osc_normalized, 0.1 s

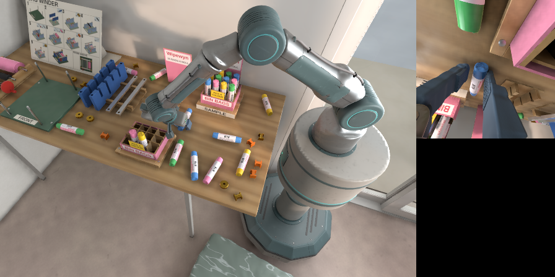R 619 83 19, 1 -49 -87, 100 3 0, 34. Base. Camera 293 681 827, 18 -56 -80, -94 -34 2

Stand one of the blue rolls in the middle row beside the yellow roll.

[-0.001, 0.002, 0.000, 0.000, 0.000, 0.000, 0.59, 0.000, 0.000, 0.000]
